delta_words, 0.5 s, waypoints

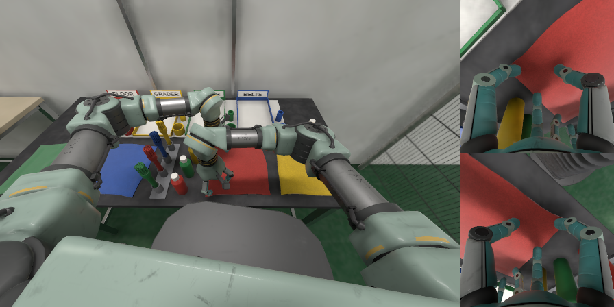R -56 529 272, 7 100 0, -99 7 -9, 64, tips 0 -40 147, 35 20 147, -35 20 147. L -56 529 432, 6 100 -1, 99 -7 -9, 62, tips 0 40 147, 33 -19 147, -33 -19 147. Base. Head 8 52. Camera 1383, 0 79 61, 100 0 0

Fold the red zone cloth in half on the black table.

R down 10 cw 5 open 8t500496500i504502500m496502500 L down 11 ccw 5 open 10t500504500i504497500m496497500 B500500500
